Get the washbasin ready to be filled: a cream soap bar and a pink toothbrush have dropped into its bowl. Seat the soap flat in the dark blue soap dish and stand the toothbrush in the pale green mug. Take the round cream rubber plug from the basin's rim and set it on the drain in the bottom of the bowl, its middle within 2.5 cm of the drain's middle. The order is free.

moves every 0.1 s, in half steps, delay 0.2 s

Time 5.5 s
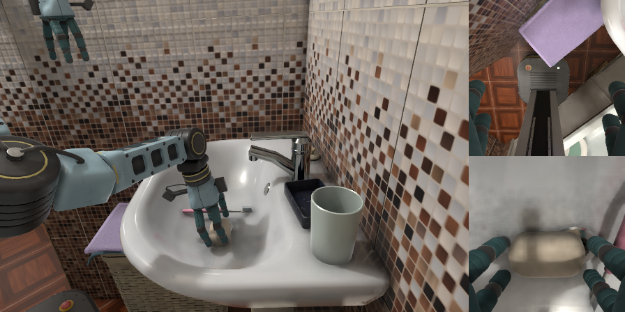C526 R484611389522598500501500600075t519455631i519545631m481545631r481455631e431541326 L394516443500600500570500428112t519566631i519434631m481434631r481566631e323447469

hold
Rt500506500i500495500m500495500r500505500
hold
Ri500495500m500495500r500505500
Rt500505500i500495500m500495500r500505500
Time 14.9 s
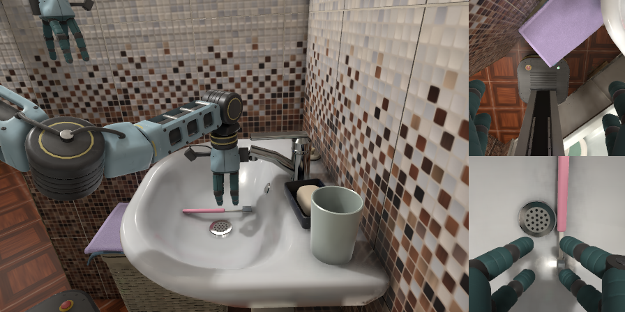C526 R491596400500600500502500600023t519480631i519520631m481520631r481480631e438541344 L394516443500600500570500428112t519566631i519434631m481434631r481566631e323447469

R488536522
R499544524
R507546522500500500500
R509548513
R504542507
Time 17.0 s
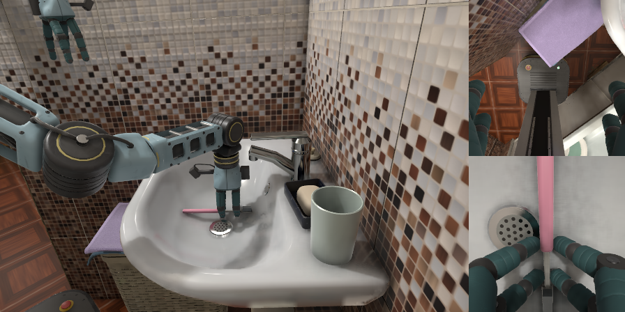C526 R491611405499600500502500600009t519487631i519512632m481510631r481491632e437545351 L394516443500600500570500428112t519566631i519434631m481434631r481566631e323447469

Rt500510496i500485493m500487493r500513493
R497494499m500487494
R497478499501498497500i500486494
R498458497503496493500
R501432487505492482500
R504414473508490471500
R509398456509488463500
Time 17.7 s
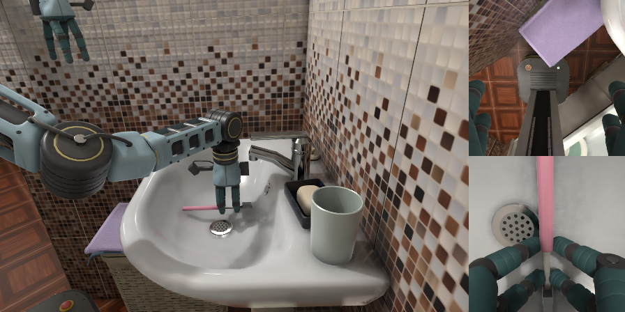C526 R491607405502600501500499600007t519488631i519512631m481509631r481492631e437545350 L395516444500600500570500428112t519566631i519434631m481434631r481566631e323447469

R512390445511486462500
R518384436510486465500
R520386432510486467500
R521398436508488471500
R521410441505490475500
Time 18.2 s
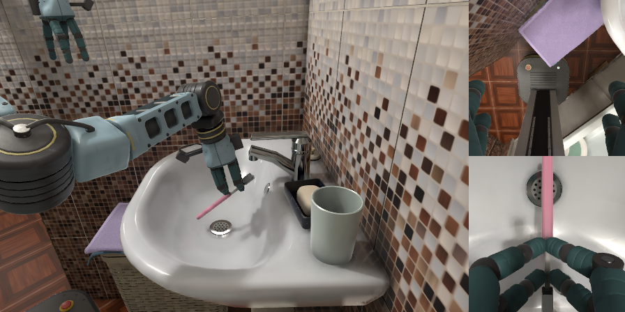C526 R495583393529595510490493599000t519493629i519505629m481509631r481492631e436531324 L394516443500600500570500428112t519566631i519434631m481434631r481566631e323447469

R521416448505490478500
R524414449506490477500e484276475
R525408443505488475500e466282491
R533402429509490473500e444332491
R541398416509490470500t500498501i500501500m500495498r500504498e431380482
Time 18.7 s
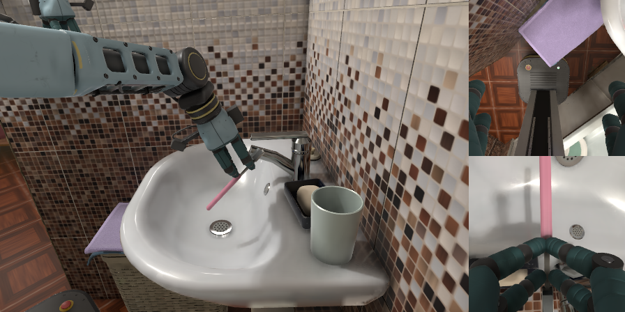C526 R500567383543589516481491598000t519493629i519505629m481509631r481492631e434503314 L395516443500600500570500428112t519566631i519434631m481434631r481566631e323447469

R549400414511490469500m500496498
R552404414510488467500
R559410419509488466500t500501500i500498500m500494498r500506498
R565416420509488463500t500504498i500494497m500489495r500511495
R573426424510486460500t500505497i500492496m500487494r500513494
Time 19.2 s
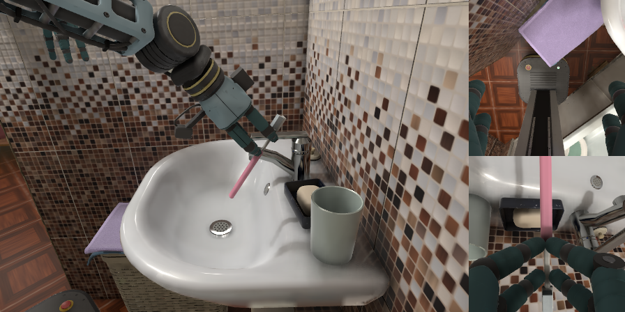C526 R511544365561574528470490595000t519491630i519506629m481509631r481491631e419475309 L394516443500600500570500428112t519566631i519434631m481434631r481566631e323447469

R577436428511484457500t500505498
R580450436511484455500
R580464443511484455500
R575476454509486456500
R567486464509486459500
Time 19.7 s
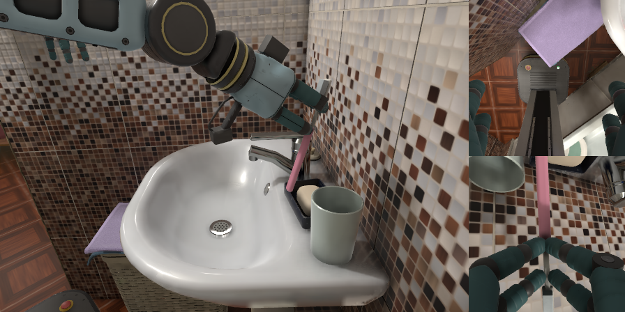C526 R526532351575554539458492590000t519493629i519505629m481509630r481491631e415483303 L394516443500600500570500428112t519566631i519434631m481434631r481566631e323447469

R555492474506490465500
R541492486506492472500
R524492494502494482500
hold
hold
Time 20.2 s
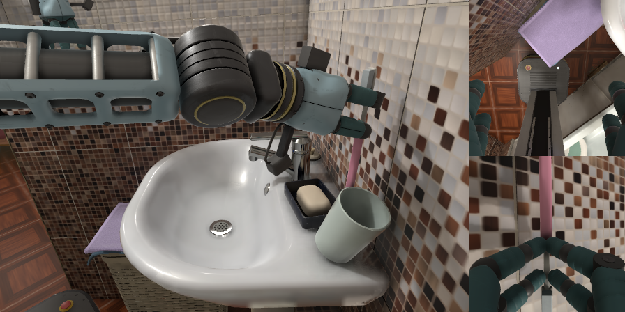C526 R540529345582531549449499586000t519493629i519506629m481508630r481491631e420503301 L395516443500600500570500428112t519566631i519434631m481434631r481566631e323447469

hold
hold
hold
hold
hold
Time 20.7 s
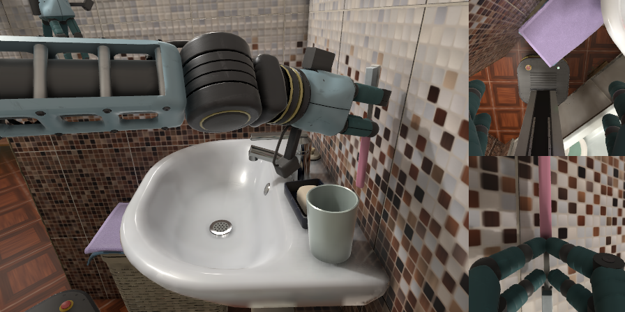C526 R541529345582529550448500585000t519493629i519506629m481508630r481491631e421505302 L394516443500600500570500428112t519566631i519434631m481434631r481566631e323447469

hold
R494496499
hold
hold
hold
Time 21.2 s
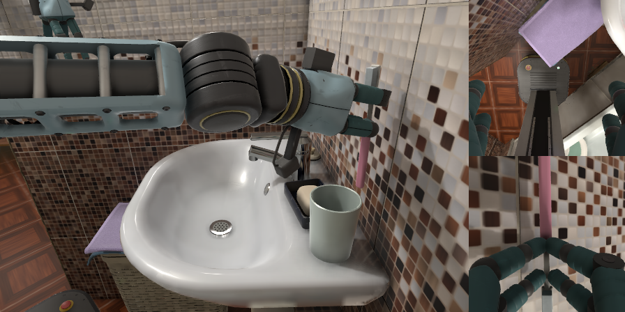C526 R540529345582529550448500585000t519493629i519506629m481508630r481491631e420505302 L394516443500600500570500428112t519566631i519434631m481434631r481566631e323447469

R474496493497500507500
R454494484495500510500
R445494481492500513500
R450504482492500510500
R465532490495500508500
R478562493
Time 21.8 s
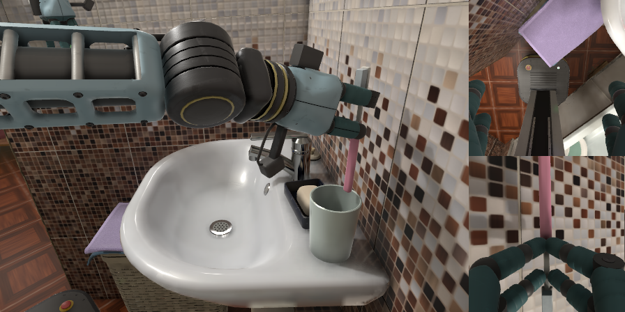C526 R535529343581534549448500586000t519493629i519506629m481508630r481491631e416502299 L395516443500600500570500428112t519566631i519434631m481434631r481566631e323447469

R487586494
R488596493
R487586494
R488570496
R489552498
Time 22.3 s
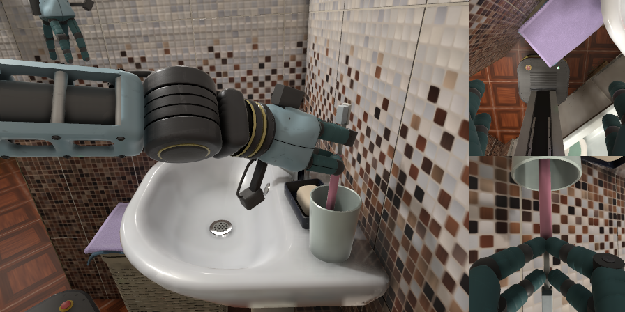C526 R530542341579537548448499586000t519493629i519506629m481508630r481491631e413505297 L395516443500600500570500428112t519566631i519434631m481434631r481566631e323447469

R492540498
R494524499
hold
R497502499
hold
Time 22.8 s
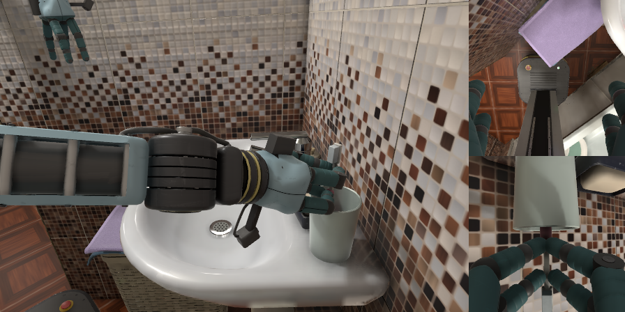C526 R529554340579537548448500586000t519493629i519506629m481508630r481491631e413512297 L394516443500600500570500428112t519566631i519434631m481434631r481566631e323447469

hold
hold
Rt500502499i500496498m500494497r500506497
Rt500501500i500501500m500499500r500499500
Rt500498500i500502500m500502500r500498500
Rt500496500i500504500m500504500r500496500
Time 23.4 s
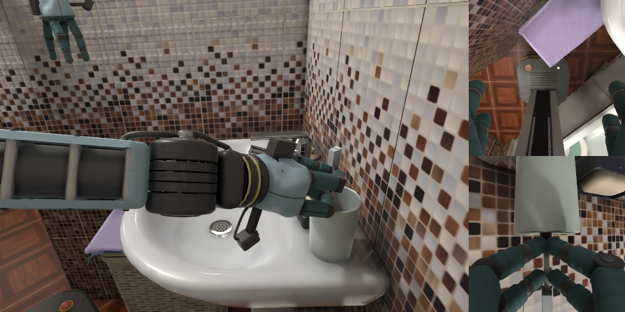C526 R529554340579537548448500586000t519493629i519506629m481509630r481491631e413512297 L394516443500600500570500428112t519566631i519434631m481434631r481566631e323447469

Rt500490501i500510501m500511500r500490500
Rt500490501i500511501
Rt500492501i500509502
Ri500506501
Rt500498501
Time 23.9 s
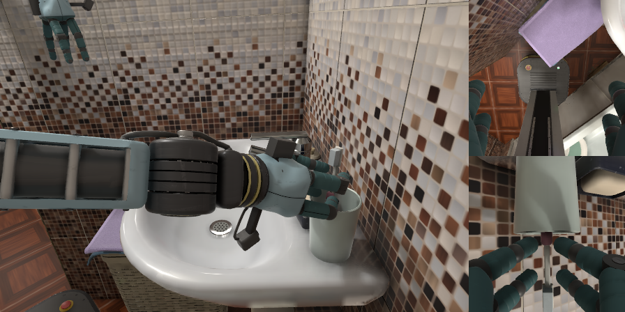C526 R529554340579537548448500586016t519483630i519516630m481518631r481481631e413512297 L394516443500600500570500428112t519566631i519434631m481434631r481566631e323447469

hold
Rt500499500
hold
Re503488501
R494496499
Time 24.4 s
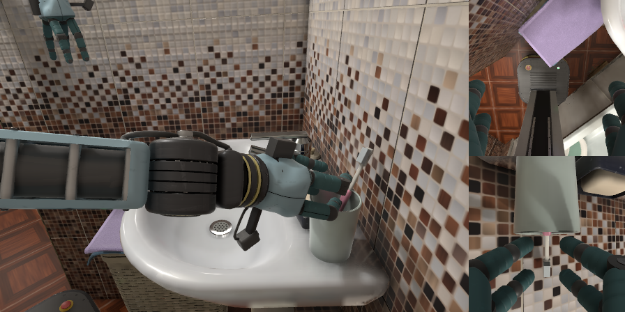C526 R529554340579537548448500586024t519480631i519520631m481520631r481479631e413512297 L394516443500600500570500428112t519566631i519434631m481434631r481566631e323447469

R479488490e487476492
R463476479
R447468470
R442464469
R452468481500504500500
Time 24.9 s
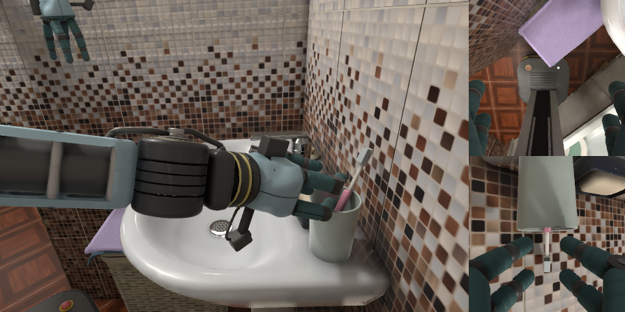C526 R526552338579538548449499586024t519480631i519520631m481520631r481479631e411508296 L395516443500600500570500428112t519566631i519434631m481434631r481566631e323448469

R466474503500508500500
R482476538498514501500
R491476568498516501500
R497474598499516503500
R498474618501516502500
